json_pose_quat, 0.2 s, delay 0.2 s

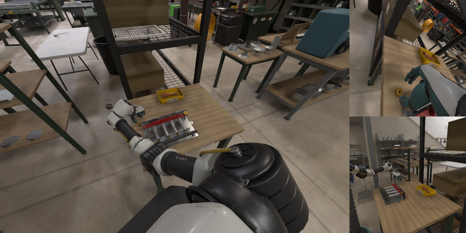R 623 -249 66, 0 0 -100, 58 -81 0, 40, tips 15 19 124, 24 74 125, 6 74 125, -10 41 66, -22 39 60. Base. Head -42 47. Camera 52 -56 682, 50 -46 -73, -67 -74 0
{"arm": {"position": [0.623, -0.249, 0.066], "rotation": [0.000, -0.952, -0.305, 0.001], "gripper": 0.040, "thumb": [0.015, 0.019, 0.124], "index": [0.024, 0.074, 0.125], "middle": [0.006, 0.074, 0.125], "ring": [-0.010, 0.041, 0.066], "little": [-0.022, 0.039, 0.060]}, "base": [0.000, 0.000, 0.000], "head": [-0.740, 0.820]}

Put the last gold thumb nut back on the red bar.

{"arm": {"position": [0.621, -0.250, 0.056], "index": [0.024, 0.075, 0.125], "middle": [0.007, 0.074, 0.125]}, "base": [0.000, 0.000, 0.001]}
